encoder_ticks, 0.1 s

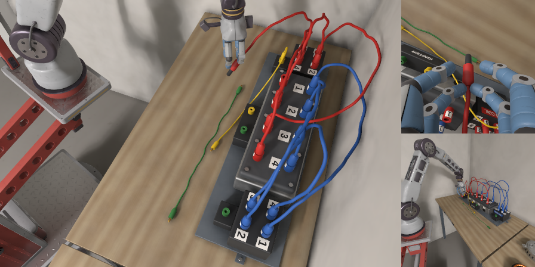R joints 51 24 100 -6 50 -91, 637 -457 160, 0 -13 -99, 72 69 -9, 33, tips 18 -25 146, 18 24 147, -18 10 144, -18 -10 144. Torso joints 361. Base. Camera 30 -827 852, 41 34 -85, 64 -77 1
2633,2326,3189,1977,2614,1009,33,18,-25,146,18,24,147,-18,10,144,-18,-10,144,361,0,0,2048

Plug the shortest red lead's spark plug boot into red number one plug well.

2648,2315,3167,1973,2554,1060,33,18,-25,146,18,25,147,-18,-9,134,-18,9,134,361,0,0,2048
